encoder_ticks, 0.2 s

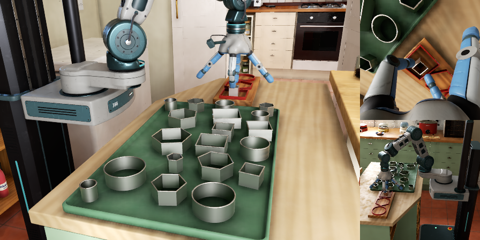R joints 4 -40 17 111 0 53 -54, 515 200 77, 0 0 -100, 0 100 0, 40, tips 0 -30 157, 120 0 141, 0 30 158, -118 0 143. Torso joints 581. Base. Camera 673 -891 383, -29 88 -38, 95 30 -3
2098,1588,2240,3306,2044,2648,1435,40,0,-30,157,120,0,141,0,30,158,-118,0,143,581,0,0,2048

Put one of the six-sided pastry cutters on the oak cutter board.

2134,1583,2192,3344,2044,2656,1405,40,0,-29,157,124,0,139,0,30,158,-124,0,139,581,0,0,2048
